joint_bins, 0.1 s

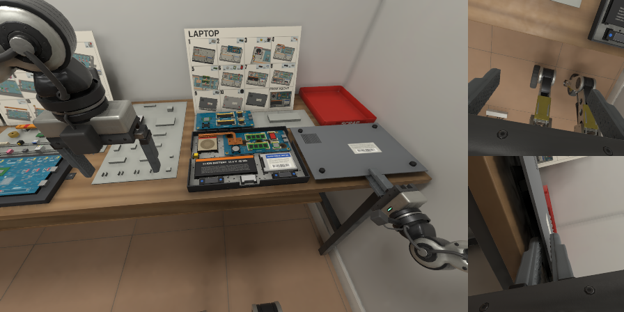R joints 35 83 -98 103 -79 -65 68, 412 -434 24, 100 0 0, 0 0 100, 12. L joints 97 50 -83 121 -80 98 -109, 364 175 182, 0 0 -100, 0 -100 0, 110. Torso joints 367. Base. Head -6 46. Camera 120 -8 441, 69 -7 -72, -10 -100 0

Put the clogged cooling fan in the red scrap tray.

125 130 126 131 126 124 128 29 128 128 128 128 128 128 128 255 128 128 128 128 128 128
